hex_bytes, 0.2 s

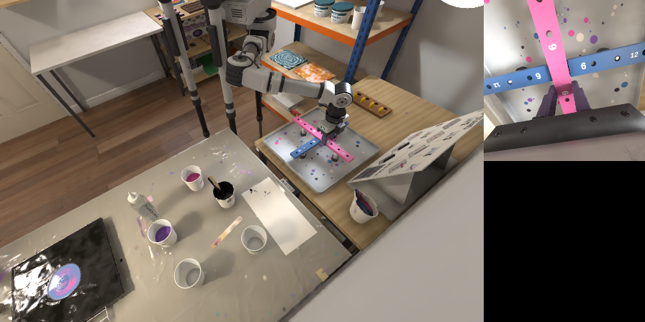R 291 701 619, 0 100 1, 82 -1 57, 29. Base. Camera 774, -7 79 61, 100 9 0

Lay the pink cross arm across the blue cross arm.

800800811800800800FFF800800800
